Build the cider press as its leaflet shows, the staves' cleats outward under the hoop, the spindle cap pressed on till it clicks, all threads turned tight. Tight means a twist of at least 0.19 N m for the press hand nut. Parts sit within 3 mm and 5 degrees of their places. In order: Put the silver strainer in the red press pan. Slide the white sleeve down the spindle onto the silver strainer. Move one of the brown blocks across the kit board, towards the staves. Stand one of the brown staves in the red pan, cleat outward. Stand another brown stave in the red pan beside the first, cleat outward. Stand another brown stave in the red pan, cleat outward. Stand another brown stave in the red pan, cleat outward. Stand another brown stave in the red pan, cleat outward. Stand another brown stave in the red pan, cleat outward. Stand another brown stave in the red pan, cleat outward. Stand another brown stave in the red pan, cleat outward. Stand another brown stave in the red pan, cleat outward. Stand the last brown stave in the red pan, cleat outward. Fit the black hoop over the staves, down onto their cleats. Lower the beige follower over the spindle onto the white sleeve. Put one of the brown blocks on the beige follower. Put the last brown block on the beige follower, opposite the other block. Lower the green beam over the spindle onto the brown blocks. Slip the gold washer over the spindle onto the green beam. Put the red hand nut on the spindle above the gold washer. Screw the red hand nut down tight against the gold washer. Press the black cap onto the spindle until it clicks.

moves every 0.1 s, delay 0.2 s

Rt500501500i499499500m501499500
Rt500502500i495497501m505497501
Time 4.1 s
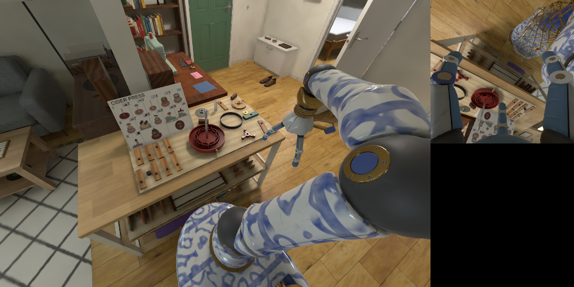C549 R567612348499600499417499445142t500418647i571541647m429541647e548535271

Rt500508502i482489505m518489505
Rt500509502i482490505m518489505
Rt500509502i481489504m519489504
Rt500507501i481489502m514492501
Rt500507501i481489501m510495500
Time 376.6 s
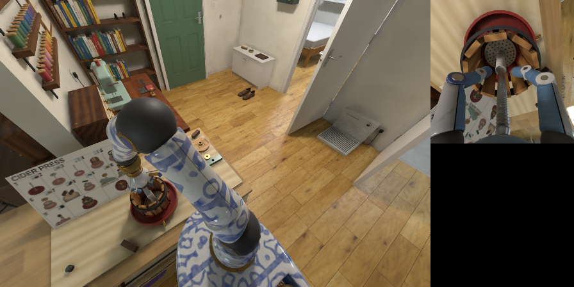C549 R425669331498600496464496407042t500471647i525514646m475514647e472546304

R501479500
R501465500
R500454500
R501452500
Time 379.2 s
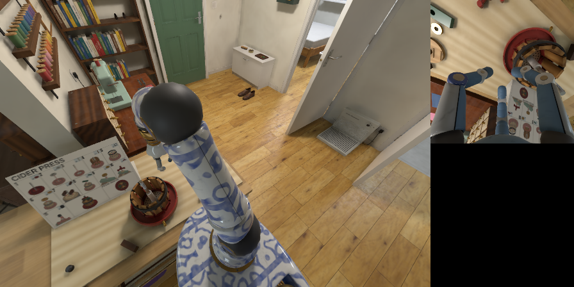C549 R445651357500600500415500447039t500473646i524514646m476513646e484540305

R518524544500533501500
R519524544501534501500
R519523544501534500500
R518523543501533500500
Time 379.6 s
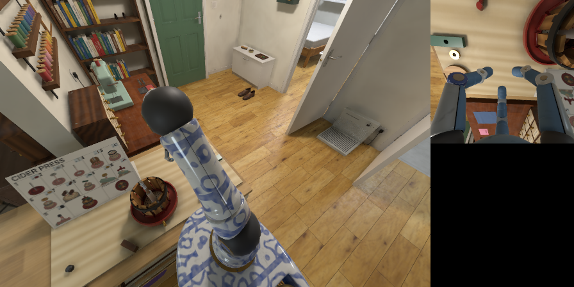C549 R453661376500600499400500493040t500472646i524514647m476513646e478549317

R518524543501533500500
R518523543501533501500
R518523543501533501500
R518523543501533501500e498540529
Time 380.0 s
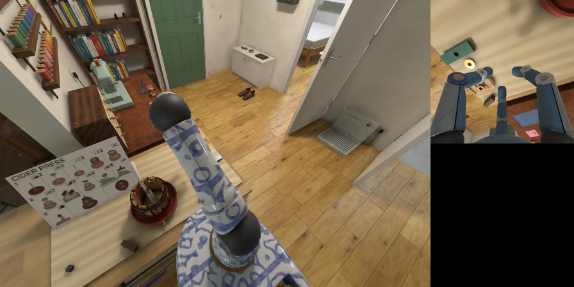C549 R462673397501600499412501547040t500472646i524514647m476513646e474565333

R518523544501533500500
R517523543501532500500
R518523542501532501500
R517521539501530501500
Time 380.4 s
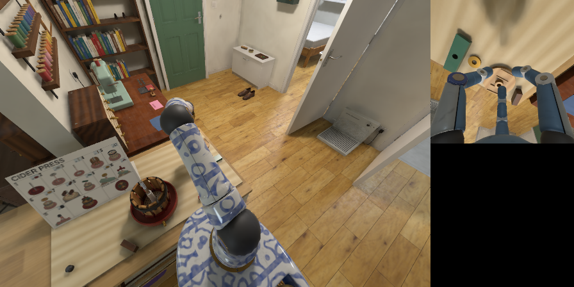C549 R469682415501600499445501583040t500472646i524514647m476513646e475583346

R512516530501523501500
R508511521501515501500
R504505511501508501500
hold
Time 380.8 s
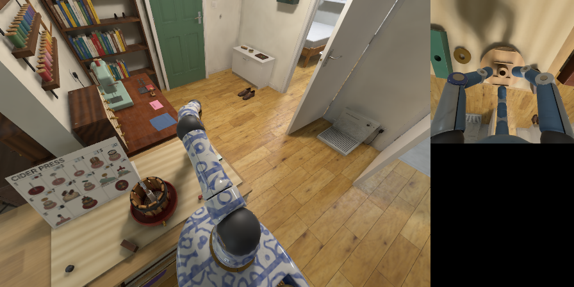C549 R475691430500600499480501598040t500472646i524514647m476513646e482600355

hold
hold
hold
hold
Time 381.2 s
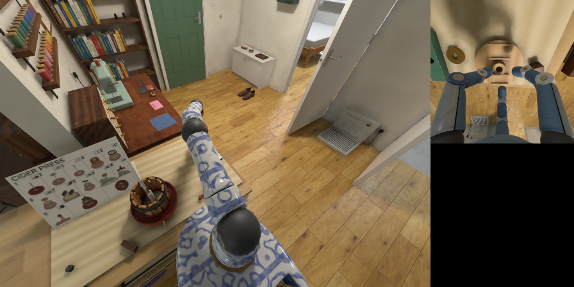C549 R476691432499600500485500599040t500472646i524514647m476513646e483601355

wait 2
Re508495502
Re513493504
R500498501e514493504
R500499501e515495504
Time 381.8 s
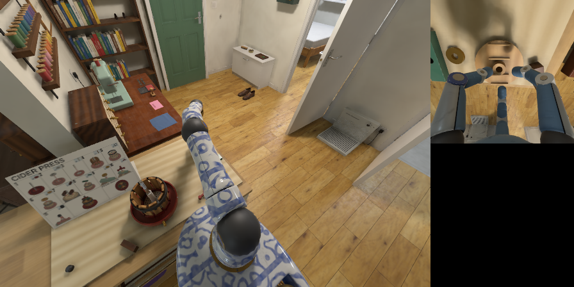C549 R476691431499600500484500599040t500472646i524514647m476513646e485599356

Re515496504
Re513497503
hold
R500499500
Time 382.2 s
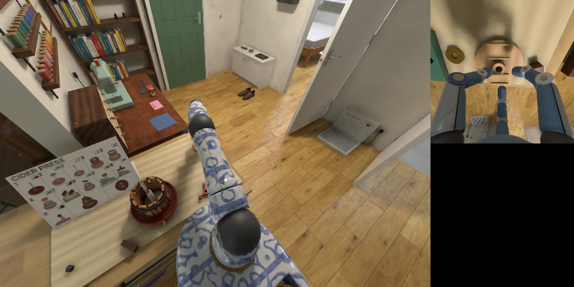C549 R476692432499600500484500599040t500472646i524514647m476513646e491598358

hold
hold
hold
R501507498
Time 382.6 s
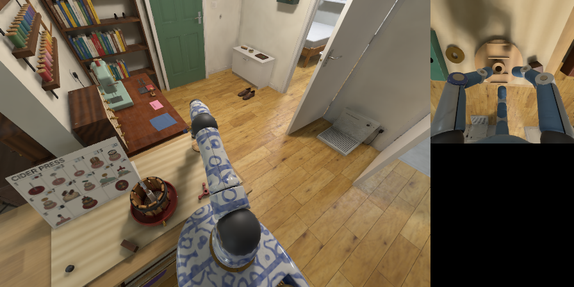C549 R476691432499600500484500599040t500472646i524514647m476513646e492598358

R501514496501498499500
R501517496
R501516497500498500500
R501515498
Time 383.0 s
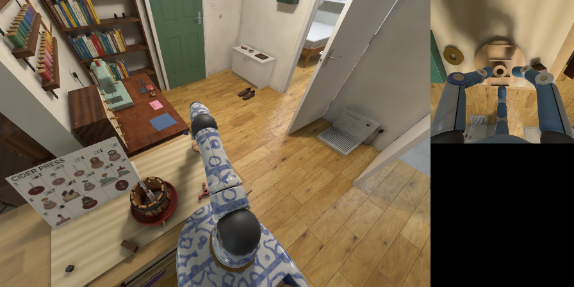C549 R476695431500600500483500598040t500472646i524514647m476513646e491598358

R500513499
R500507500
R500502500
hold
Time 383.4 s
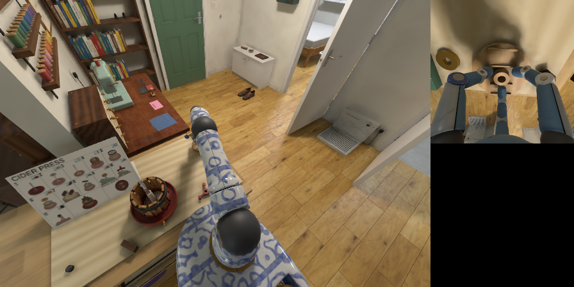C549 R477701430500600500481500598039t500472646i523514647m476513646e491602359

hold
Rt500502500i498498500m502499500
Rt500505500i496497500m504498500
Ri496497500m502500500
Rt500505500i495497500m500501500
Rt500504500i495497500
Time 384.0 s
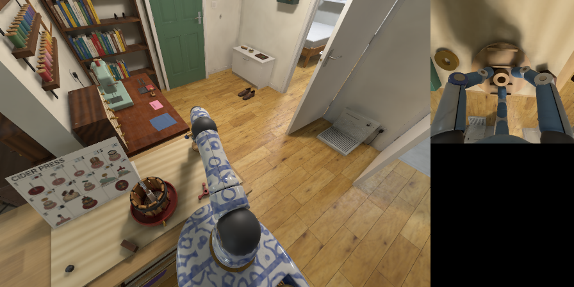C549 R477701430500600500481500598035t500476646i521513647m477513647e491602359

Rt500505500i495497500
Rt500499500i495497500
Rt500503499i496497498m505497499
Rt500509496i489493494m512493495
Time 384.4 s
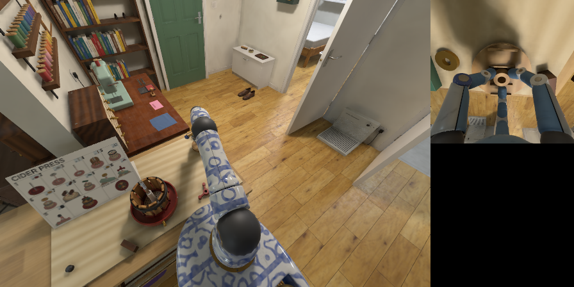C549 R477701430500600500481500598030t500479647i517510647m476514647e491602359

Rt500512495i487492492m514492494
R500499500t500512495i486492492
R500490500m513492494
R499480499500500500500
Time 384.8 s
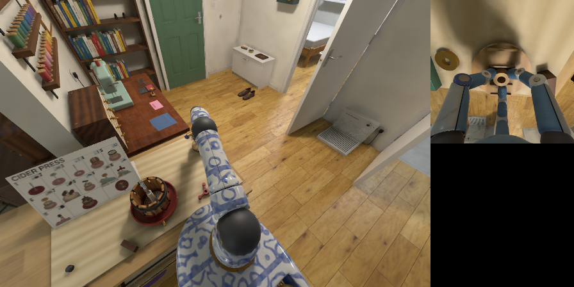C549 R477701430500600500481500598026t500479647i516509647m478513646e491602359

R497472495t500513494i486491492m514491493
R493469488
R486470477500501500500t500515493i484489490m516489492
R479471467500502500500i483489489m517489491
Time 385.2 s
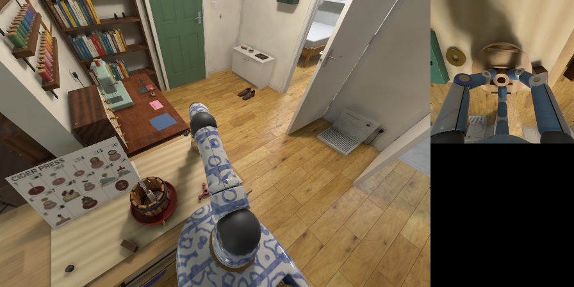C549 R475691428500600501481499598026t500480646i515509646m478513646e490592356

R474471460499502500500
R473470457499502500500i484489490
R473469456499502500500
R472469455499502499500
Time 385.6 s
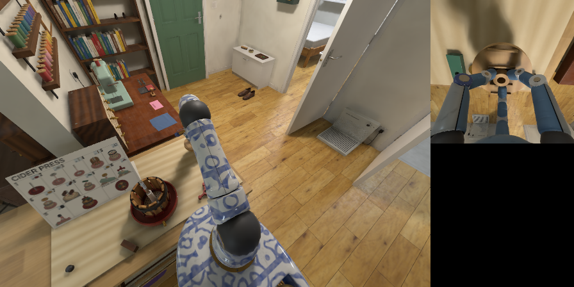C549 R465679412500600501484499599026t500480646i515509646m478513646e484573345

R472469455499502499500
R471468455499503500500
R472468455
R472469455499502500500
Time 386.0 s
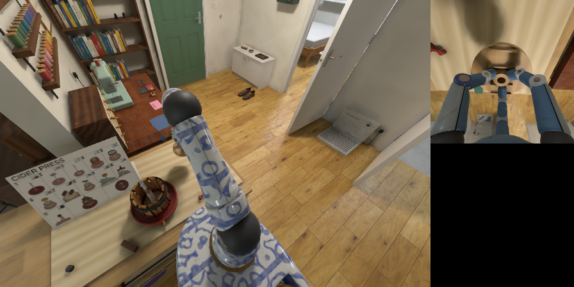C549 R454666393500600501488499599026t500480646i515509646m478513646e480558331

R472469455499503500500m517488491
R472469456
R472469456499502499500
R472469456499502499500
